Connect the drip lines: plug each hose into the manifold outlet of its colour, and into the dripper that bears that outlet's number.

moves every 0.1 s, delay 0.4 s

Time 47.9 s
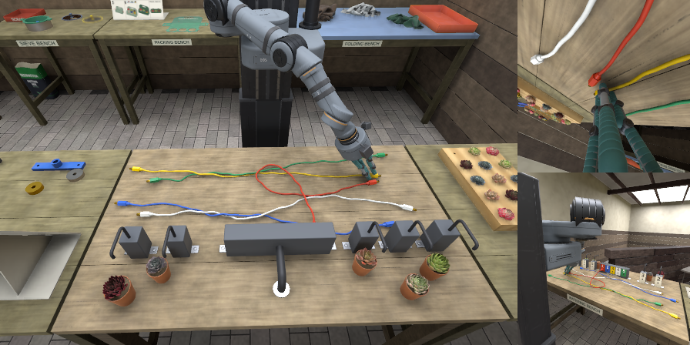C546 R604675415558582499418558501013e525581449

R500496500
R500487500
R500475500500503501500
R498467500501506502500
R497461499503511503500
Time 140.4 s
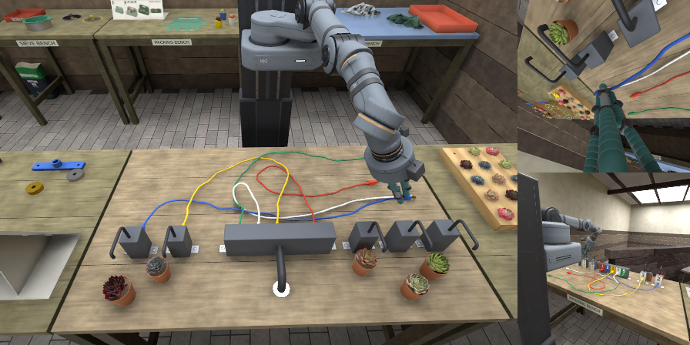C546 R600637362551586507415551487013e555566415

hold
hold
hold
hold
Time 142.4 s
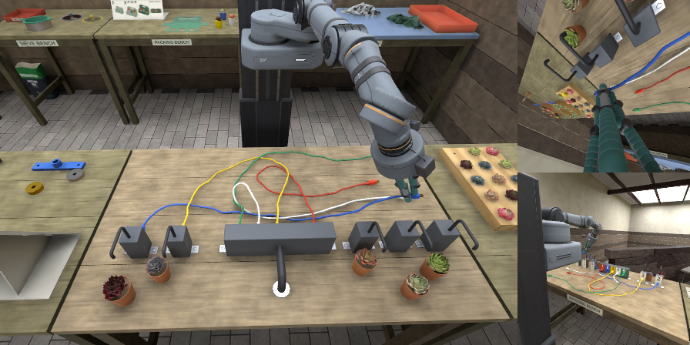C546 R600632356551586505415551493013e554562411

R492501487500506500500
R491502488500505500500
R490502489500505500500
R489502490499505500500
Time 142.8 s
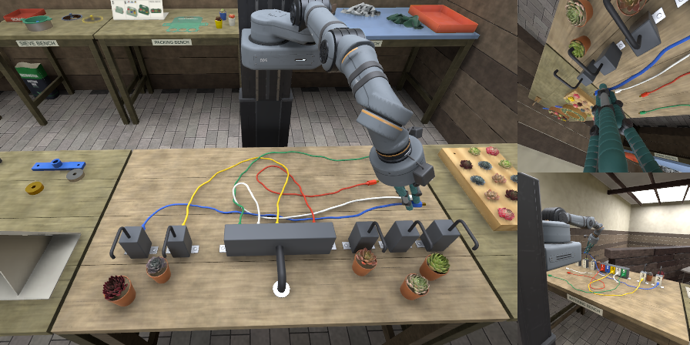C546 R598633350552585501415552499013e551563407

R488501492499505499500
R488501494500505499500
R490501496500506500500
R493502497500509500500
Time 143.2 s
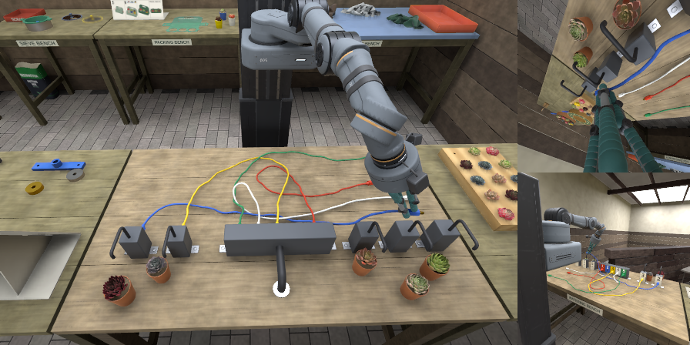C546 R594634345552585496415552506013e548564405

R497501499500512500500e489421489
R498502501500514501500e457401474
R490507504500517502500e455421484
R480509514500521502500e454438501
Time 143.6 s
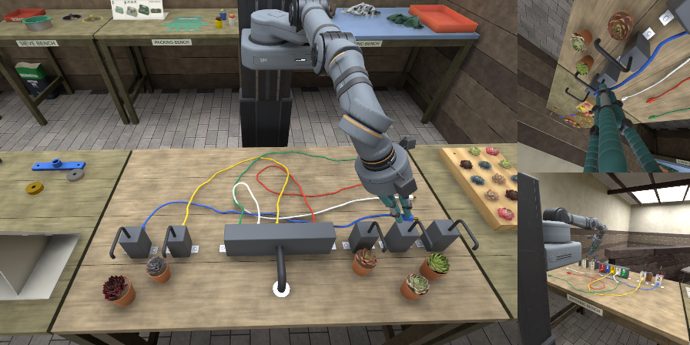C546 R590634342553584491417554514013e547564407

R473500524499524503500e457443515
R470500532499525503500e463453525
R469503532499524503500e469467530
R470505526500523502500e475480530
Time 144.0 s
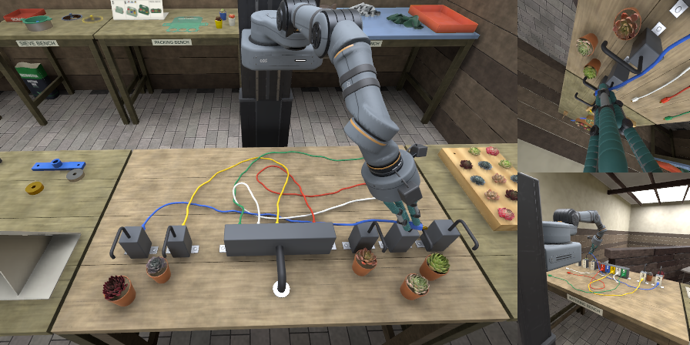C546 R594636336553583486420555525013e542548399

R477504520501519500500e482490525
R484503515501514500500e490495518
R485503513501513500500e492495516
R482503515500514500500e492495518
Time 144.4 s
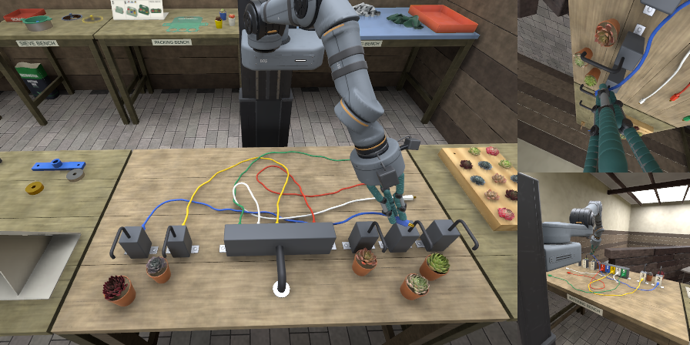C546 R584636345544584469430554547013e531535407

R477502518500515500500e491492521
R473502521500516500500
R469502525500518500500
R466501527500519500500e494485522
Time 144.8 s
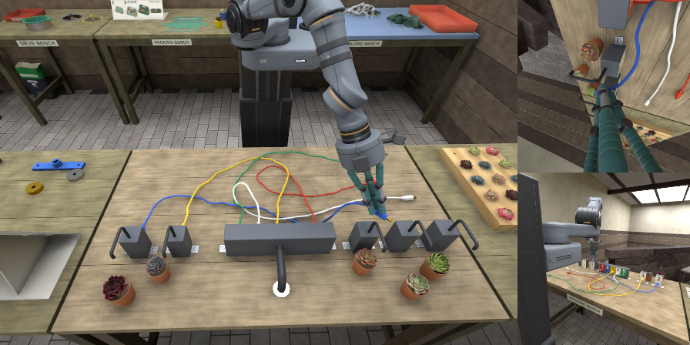C546 R576637351537584461442554561013e526533415

R465500529500518500500e496483519
R467499527501517500500e497483516
R467499526501516501500e498486514
R467498526501514501500e498486513
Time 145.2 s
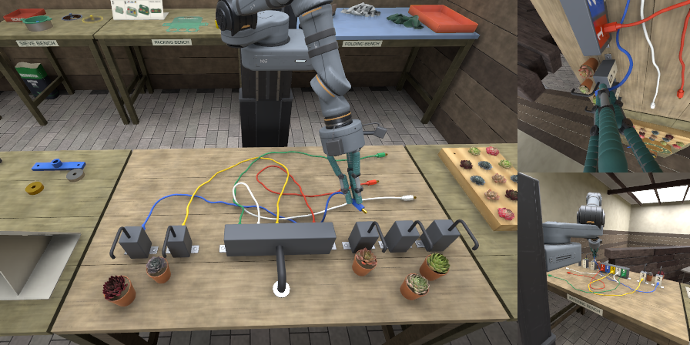C546 R562638360526583451461555574013e521529426

R469497526500513501500e496486512
R471497524500512501500
R473496521500511501500
R477495519501509500500
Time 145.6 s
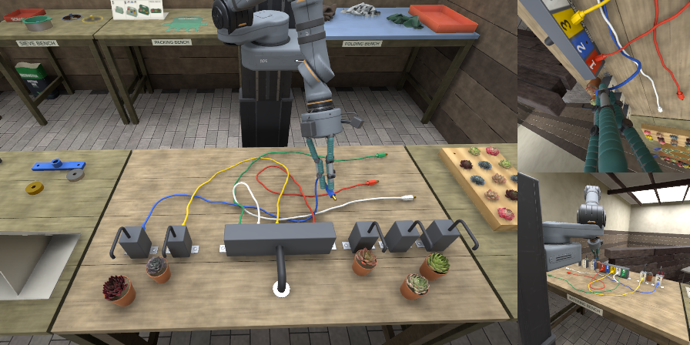C546 R548636371514583447479555581013e519523433

R480496517501507500500
R485497512500506501500
R490498508500504501500
R496499504
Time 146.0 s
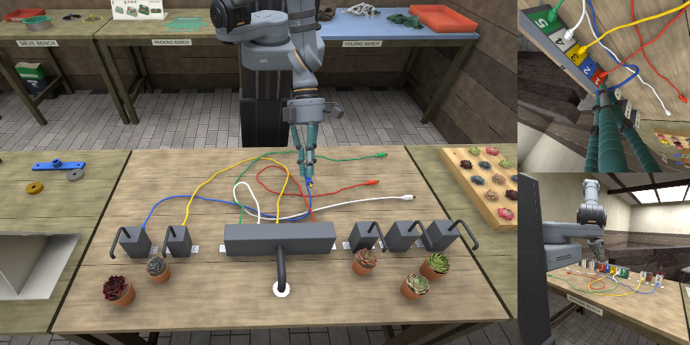C546 R535634380505583445493556583013e516519439

hold
hold
R500507497
R500514493
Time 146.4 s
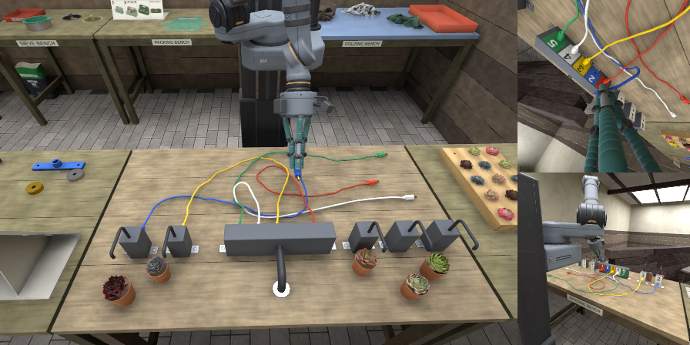C546 R530633384502583444497556583012e515517441

R499522489
R499528486
R499536483
R499541480
